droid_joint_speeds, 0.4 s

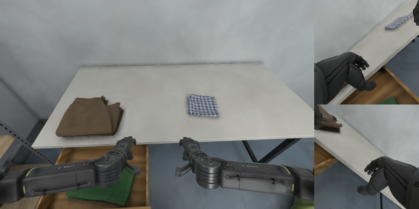R joints 42 50 -88 130 -7 -72 91, 415 -111 877, 23 10 -97, 97 6 24, 44, tips 12 11 105, 18 67 105, 3 68 105, -11 67 103, -23 69 92. L joints 38 49 -83 129 -7 -72 87, 418 105 878, 23 -10 -97, -97 7 -24, 44, tips 13 -11 104, 18 -67 105, 3 -68 105, -11 -67 102, -23 -70 92. Torso joints 782. Base. Head 0 46. Camera 135 -2 1453, 70 0 -72, 0 -100 0

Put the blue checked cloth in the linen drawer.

[0.00, -0.01, 0.00, 0.00, 0.00, -0.01, 0.00, 0.45, 0.000, 0.000, 0.000, 0.000, 0.000, 0.000, 0.000, 0.000, 0.000, 0.000, 0.000, 0.000, 0.000, 0.000, 0.000, 0.00, 0.01, 0.00, 0.00, 0.00, 0.01, 0.00, 0.46, 0.000, 0.000, 0.000, 0.000, 0.000, 0.000, 0.000, 0.000, 0.000, 0.000, 0.000, 0.000, 0.000, 0.000, 0.000, 0.000, 0.018, -0.230, -0.041, 0.00, 0.00]
